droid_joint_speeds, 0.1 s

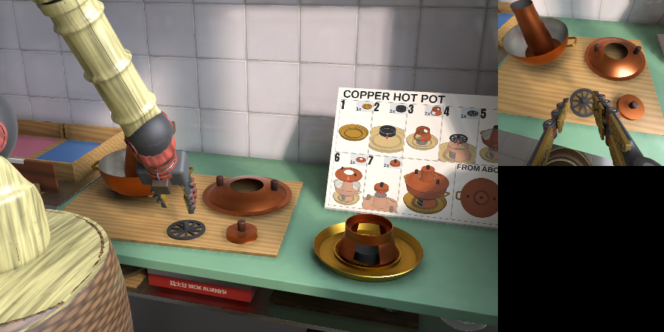R joints 24 -39 96 95 104 23 45, 472 -83 881, 61 14 -78, 22 -98 0, 46. Torso joints 257. Camera -525 -562 1419, 88 28 -39, 29 -96 -3

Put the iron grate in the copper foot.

[-0.01, 0.09, 0.06, -0.09, 0.13, 0.01, -0.14, 0.65, 0.010]
